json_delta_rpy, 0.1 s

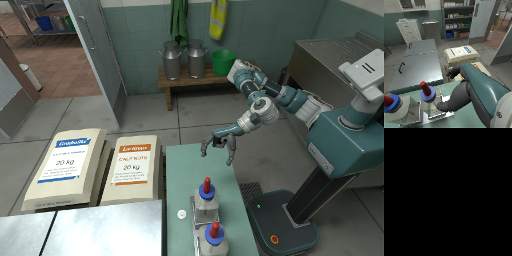R 538 -19 338, 39 48 -79, 79 -62 1, 75, tips 15 2 124, 24 92 126, 7 92 125, -10 39 65, -21 39 59. Camera 699 355 890, -14 -69 -71, -97 22 -2

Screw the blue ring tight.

{"arm": {"position": {"x": -4.4, "y": -4.6, "z": 4.6}, "rotation": {"roll": 0.1, "pitch": 0.1, "yaw": 0.4}}}
